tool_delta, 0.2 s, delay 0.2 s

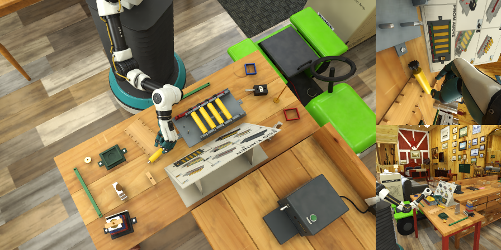R -77 1254 377, -49 71 -51, 72 1 -69, 16, tips 15 25 124, 15 69 125, 7 43 74, -10 40 66, -22 39 60. Base. Camera 1315, 3 93 36, 100 -3 0

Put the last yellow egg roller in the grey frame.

R503499506501499500500t500501500i500499500m500500500r500500500l500500499 B500500500
